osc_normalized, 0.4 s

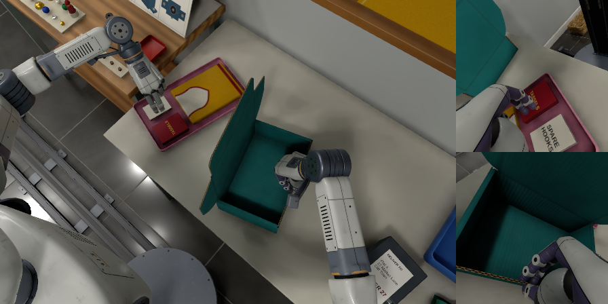R 519 -226 870, -3 -25 -97, 12 96 -25, 0, tips 13 37 124, 25 46 124, 6 52 124, -10 41 57, -22 41 52. L 529 270 875, 0 0 -100, 38 92 0, 68, tips 15 -5 124, 24 -88 126, 6 -88 125, -10 -40 66, -21 -39 59. Base. Camera 224 -277 1760, 29 26 -92, 56 -83 -6

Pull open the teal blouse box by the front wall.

[-0.132, 0.041, -0.001, 0.011, -0.003, -0.442, 0.99, 0.000, 0.000, 0.000, 0.000, 0.000, 0.000, 0.000, 0.000, 0.000, 0.002, 0.011, -0.005, -0.004, 0.011, -0.010, 0.000, 0.000, 0.000, 0.000, 0.000, 0.000, -0.43, 0.000, 0.000, 0.000, 0.000, 0.000, 0.000, 0.000, 0.000, 0.000, 0.000, 0.000, 0.000, 0.000, 0.000, 0.000, 0.000, 0.000, 0.000]
